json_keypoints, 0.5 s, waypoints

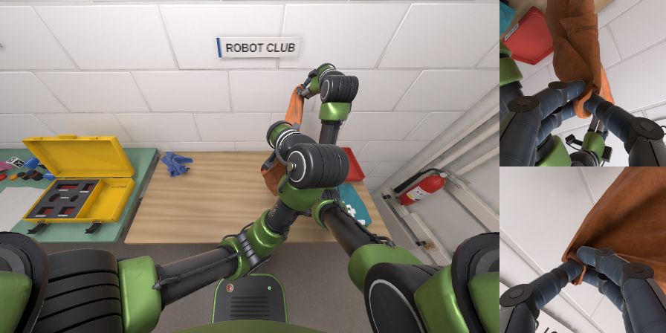R 768 -215 516, 70 25 -66, -71 35 -62, 0, tips 0 -9 145, 12 3 147, -12 4 147. L 475 -113 515, 70 -26 -66, 58 75 32, 0, tips 0 7 145, 12 -5 147, -12 -9 146. Base. Head 0 52. Camera 110 -3 856, 61 0 -79, 0 -100 0
{"right": {"points": [682.9, -245.4, 595.6, 774.6, -218.9, 522.1, 760.4, -212.0, 509.7], "thumb": [0.0, -8.7, 145.0], "index": [11.5, 3.1, 147.1], "middle": [-11.5, 4.1, 146.5]}, "left": {"points": [390.7, -82.4, 594.9, 480.9, -106.0, 518.6, 469.3, -121.0, 512.2], "thumb": [0.0, 7.4, 145.1], "index": [11.5, -5.4, 146.8], "middle": [-11.5, -9.0, 145.9]}, "base": [0.0, 0.0, 0.000], "head": [0.001, 0.908]}

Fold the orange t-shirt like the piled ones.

{"right": {"points": [698.3, -169.4, 563.8, 781.6, -138.3, 482.6, 766.1, -133.2, 471.1], "thumb": [0.0, 8.8, 136.4], "index": [11.5, -11.9, 139.7], "middle": [-11.5, -9.7, 139.6]}, "left": {"points": [372.4, -55.6, 555.8, 462.4, -80.0, 479.6, 450.9, -95.2, 473.5], "thumb": [0.0, -10.0, 136.0], "index": [11.5, 9.1, 140.1], "middle": [-11.5, 2.5, 140.9]}, "base": [0.0, 0.5, 0.000], "head": [0.001, 0.909]}
